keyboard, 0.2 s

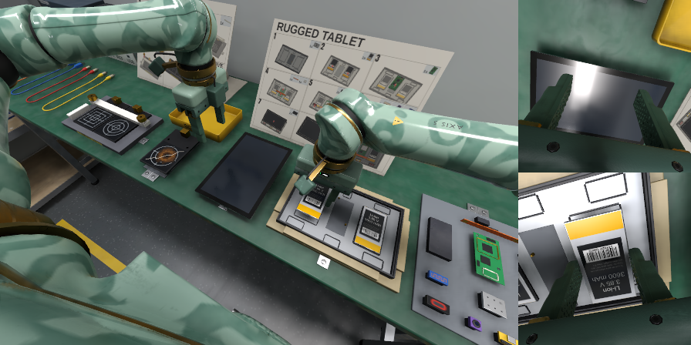R 129 410 246, 0 100 0, -87 0 49, 51. L -113 330 383, 0 100 0, 48 0 88, 66. Base. Camera 1264, 0 80 60, 100 0 0

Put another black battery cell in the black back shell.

R> a1 f1 w1 x10
